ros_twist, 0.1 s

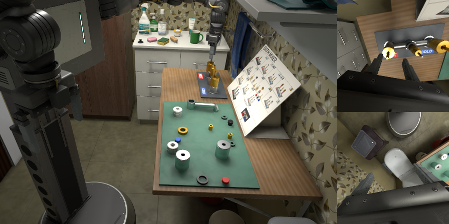R 350 -260 1210, 0 0 -100, 0 100 0, 110. L 395 768 1036, 1 0 -100, 9 -100 0, 54. Base. Camera 740 -531 1561, -34 74 -58, 90 44 4

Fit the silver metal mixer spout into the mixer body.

right_twist: {linear: {x: 0.000, y: 0.000, z: 0.000}, angular: {x: 0.00, y: 0.00, z: 0.00}}
right_gripper: {position: 0.110}
left_twist: {linear: {x: 0.049, y: -0.136, z: 0.061}, angular: {x: 0.00, y: -0.01, z: 1.44}}
left_gripper: {position: 0.054}
cmd_vel: {linear: {x: 0.000, y: 0.000}, angular: {z: 0.00}}
